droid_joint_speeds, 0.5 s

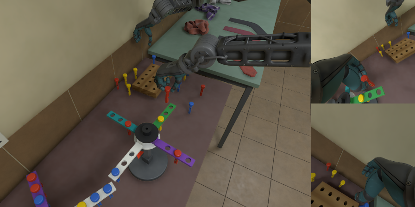R joints -30 12 -28 135 -41 -97 77, 282 -210 248, 0 0 -100, 57 -82 0, 60, tips 15 9 124, 21 84 125, 4 84 125, -12 85 122. L joints 34 79 -65 129 63 -36 -1, 378 222 307, 0 0 -100, -61 80 0, 18, tips 15 -31 124, 23 -64 125, 6 -64 125, -10 -42 56. Torso joints 571. Base. Camera 669 667 797, -32 -59 -74, -89 46 2

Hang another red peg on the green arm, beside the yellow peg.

[0.00, 0.00, 0.00, 0.00, 0.00, 0.00, 0.00, 0.38, 0.000, 0.000, 0.000, 0.000, 0.000, 0.000, 0.000, 0.000, 0.000, 0.000, 0.000, 0.000, -0.03, 0.03, 0.01, -0.13, 0.03, 0.08, 0.01, 0.96, 0.000, 0.000, 0.000, 0.000, 0.000, 0.000, 0.000, 0.000, 0.000, 0.000, 0.000, 0.000, 0.000, 0.000, 0.000, 0.000]
